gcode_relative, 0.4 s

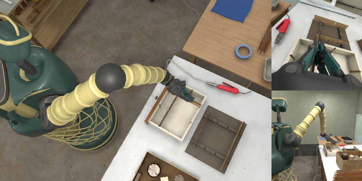R 800 -321 928, 51 -62 -60, -77 -64 0, 5. Base. Camera 509 -656 2260, 1 35 -94, 95 -30 -11

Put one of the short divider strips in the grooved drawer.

G91 G1 X0.3 Y1.8 Z-11.6 A-1.4 B-0.5 C0.5 S0.0
